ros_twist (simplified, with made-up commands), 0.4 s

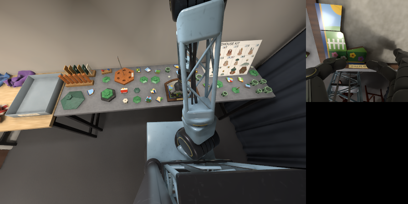R 452 -39 40, -7 -5 -100, 8 -100 5, 47, tips 0 -37 158, 30 101 173, 0 33 161, -30 101 173. Base. Head -2 63. Camera 3 201 802, 45 -1 -89, -3 -100 0

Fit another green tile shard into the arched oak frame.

twist: {linear: {x: -0.009, y: 0.078, z: 0.013}, angular: {x: 0.00, y: -0.03, z: -0.42}}
gripper: {position: 0.041}
thumb: {thumb_x: 0.000, thumb_y: 0.006, thumb_z: 0.000}
index: {index_x: 0.000, index_y: 0.044, index_z: -0.032}
middle: {middle_x: 0.000, middle_y: -0.003, middle_z: -0.001}
ring: {ring_x: 0.000, ring_y: 0.044, ring_z: -0.031}
cmd_vel: {linear: {x: 0.000, y: 0.000}, angular: {z: 0.000}}
head: {pan: 0.00, tilt: 0.00}
